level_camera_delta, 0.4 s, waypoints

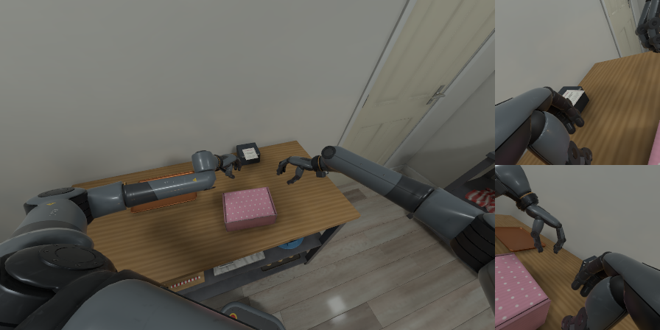R 162 540 468, -42 91 -6, -61 -22 76, 40, tips 17 19 123, 26 75 125, 6 75 125, -15 75 121. L -58 570 522, 21 97 10, -39 17 -91, 31, tips 17 -23 123, 26 -71 125, 6 -71 125, -15 -72 121. Base. Head 18 45. Camera 697, 0 71 71, 100 0 0

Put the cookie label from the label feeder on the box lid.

R500500500t500499500i500501500m500500500r500500500 L500531517519546543501t500501500i500500500m500499500r500500500 B500500500
